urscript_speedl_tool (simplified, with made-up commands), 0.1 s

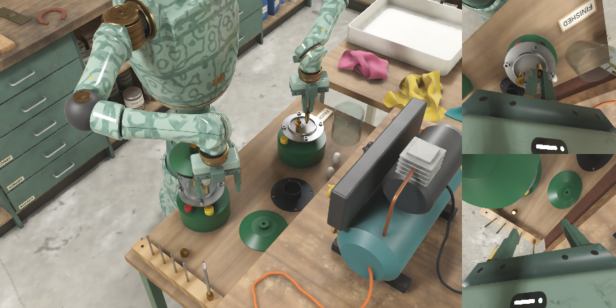R -92 962 806, 0 100 1, 99 0 17, 85. L 175 1031 1182, 0 100 0, 99 0 10, 8. Base. Camera 1209, -5 72 69, 100 6 0

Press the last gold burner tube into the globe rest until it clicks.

right: speedl(in_tool([0.000, 0.000, 0.000, 0.00, 0.00, 0.00]), a=5)
right: rq_move(57)
left: speedl(in_tool([0.004, -0.008, 0.024, 0.00, 0.00, 0.00]), a=5)
left: rq_move(255)
set_base([0.000, 0.000, 0.00])
